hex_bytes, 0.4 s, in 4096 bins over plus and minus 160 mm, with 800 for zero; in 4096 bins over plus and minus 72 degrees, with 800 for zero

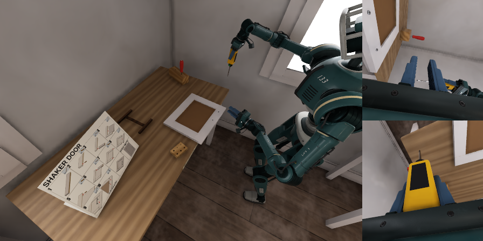R 361 591 1103, -18 97 13, -60 0 -80, 42. L 331 777 771, -65 -4 76, 3 -100 -2, 22. Base. Camera 1719, 2 75 66, 100 -2 0

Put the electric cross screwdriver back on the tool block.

7D6806726800800800B5C8038D080C800800800CCF800800800
